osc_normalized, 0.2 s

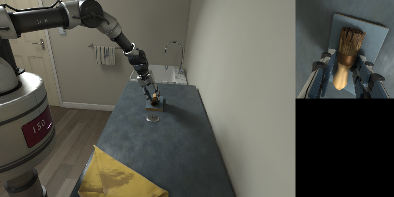R 533 481 52, 38 14 -92, -93 0 -38, 41. Camera 570 -494 543, -7 89 -46, 100 9 3

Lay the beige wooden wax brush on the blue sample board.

[-0.003, -0.002, 0.009, 0.000, 0.000, 0.000, 0.28]
